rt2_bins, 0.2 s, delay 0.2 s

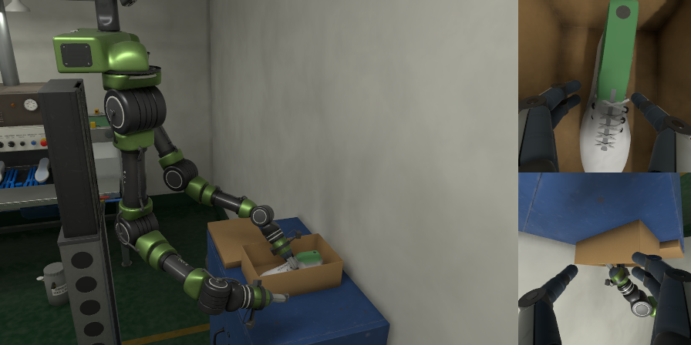R 420 -376 1029, 61 60 -52, -75 65 -13, 78, tips 0 -48 146, 12 47 147, -12 47 146. L 592 -163 951, 50 6 -86, 0 -100 -7, 72, tips 0 47 145, 12 -41 146, -12 -42 146. Camera 73 -1264 1803, 30 88 -37, 95 -31 2

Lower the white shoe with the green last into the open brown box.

0 128 128 128 128 128 128 97 128 128 128 128 128 128 128 128 128 127 127 135 128 128 128 108 128 127 128 128 128 128 128 129 128
